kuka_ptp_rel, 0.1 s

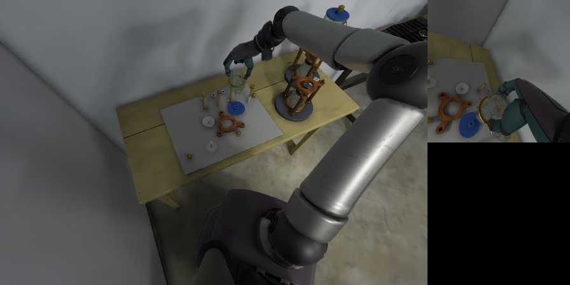R joints 6 43 43 74 8 56 -73, 552 288 247, 1 1 -100, -5 100 1, 51, tips 15 14 124, 24 80 125, 6 80 125, -10 42 56, -22 42 51. Torso joints 604. Camera 1 177 749, 42 16 -89, 36 -93 0

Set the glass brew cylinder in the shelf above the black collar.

PTP_REL {A1 1.66, A2 0.55, A3 -0.49, A4 -1.47, A5 0.02, A6 1.65, A7 -0.58}
GRIP(36.2)
